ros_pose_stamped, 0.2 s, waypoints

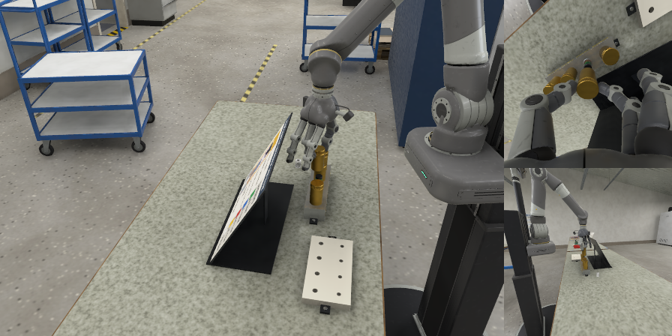R 411 -103 195, 0 0 -100, 75 66 0, 34, tips 0 -30 176, 30 94 177, 0 27 178, -30 94 176. Base. Camera 652 1032 854, -3 -84 -54, -100 4 -2
pose: {position: {x: 0.4113, y: -0.1026, z: 0.1947}, orientation: {x: -0.413, y: -0.911, z: 0.000, w: 0.000}}
gripper: {position: 0.0336}
thumb: {thumb_x: 0.0000, thumb_y: -0.0301, thumb_z: 0.1755}
index: {index_x: 0.0303, index_y: 0.0944, index_z: 0.1767}
middle: {middle_x: 0.0000, middle_y: 0.0268, middle_z: 0.1781}
ring: {ring_x: -0.0303, ring_y: 0.0944, ring_z: 0.1765}
base: {forward: 0.0000, left: 0.0000, turn_left: 0.000}

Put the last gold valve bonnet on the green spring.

pose: {position: {x: 0.4068, y: -0.0982, z: 0.1856}, orientation: {x: -0.412, y: -0.911, z: 0.000, w: 0.000}}
gripper: {position: 0.0188}
thumb: {thumb_x: 0.0000, thumb_y: -0.0154, thumb_z: 0.1708}
index: {index_x: 0.0303, index_y: 0.0943, index_z: 0.1768}
middle: {middle_x: 0.0000, middle_y: 0.0039, middle_z: 0.1700}
ring: {ring_x: -0.0303, ring_y: 0.0951, ring_z: 0.1761}
base: {forward: -0.0002, left: 0.0000, turn_left: 0.000}
